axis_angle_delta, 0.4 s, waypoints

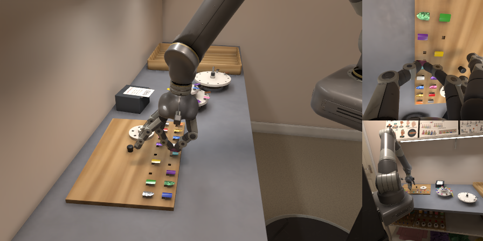R 423 408 86, 7 6 -100, 73 68 9, 3, tips 0 -15 176, 30 104 172, 0 11 178, -30 104 172. Base. Camera -113 880 580, 63 -59 -50, -67 -74 2

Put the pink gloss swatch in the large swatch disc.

position: 4.4 -9.1 3.7; rotation: -0.70 0.71 -0.05 1.2; gripper: 0.0; thumb: 0.0 0.6 -0.2; index: 0.0 -0.4 0.3; middle: 0.0 -0.8 -0.3; ring: 0.0 -0.4 0.2
base: 0.0 0.0 0.0
